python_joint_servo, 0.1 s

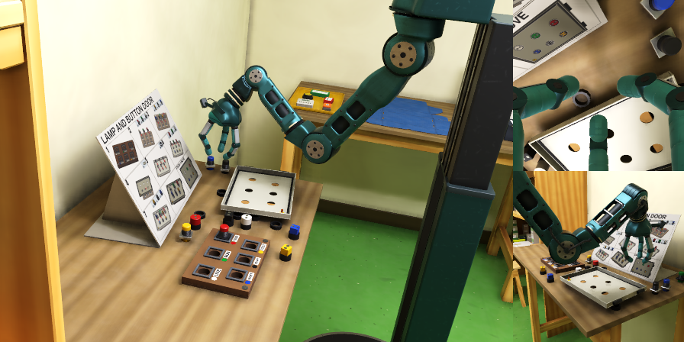R joints 15 26 104 33 -95 142, 553 -57 110, 11 3 -99, -81 -57 -11, 41, tips 0 -29 152, 25 14 152, -25 14 152. Torso joints 696. Base. Camera 157 1288 696, 18 -89 -42, -97 -24 9
arm.servo_j([0.262, 0.456, 1.819, 0.568, -1.650, 2.485])
arm.gripper.move(0.041)
arm.move_thumb(0.000, -0.029, 0.152)
arm.move_index(0.025, 0.014, 0.152)
arm.move_middle(-0.025, 0.014, 0.152)
torso.move(0.696)
base.move(0.000, 0.000, 0.000)

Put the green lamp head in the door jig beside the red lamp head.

arm.servo_j([0.339, 0.542, 1.637, 0.572, -1.525, 2.454])
arm.gripper.move(0.040)
arm.move_index(0.025, 0.015, 0.152)
arm.move_middle(-0.025, 0.015, 0.152)
